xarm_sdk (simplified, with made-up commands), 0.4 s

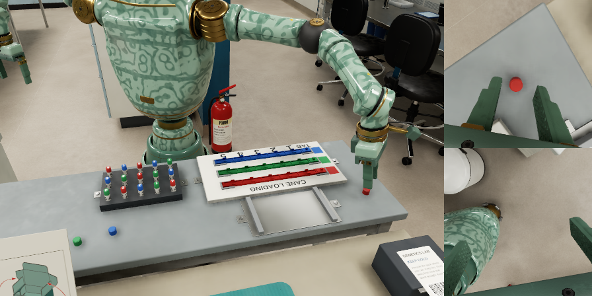R 319 -430 966, 0 0 -100, 0 -100 0, 110. L 324 776 899, 4 20 -98, 98 -19 0, 36. Base. Camera 1077 692 1457, -75 -32 -57, -39 92 0
right.set_servo_cartesian([319.4, -430.5, 965.9, 179.8, -0.1, -0.2])
right.set_gripper_position(850)
left.set_servo_cartesian([323.6, 775.6, 899.0, -179.9, -11.8, 78.9])
left.set_gripper_position(280)
base.move(0.0, 0.0, 0.0)

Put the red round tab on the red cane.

right.set_servo_cartesian([319.3, -430.6, 965.8, 179.8, -0.1, -0.2])
left.set_servo_cartesian([323.8, 775.2, 894.0, -179.9, -12.1, 78.9])
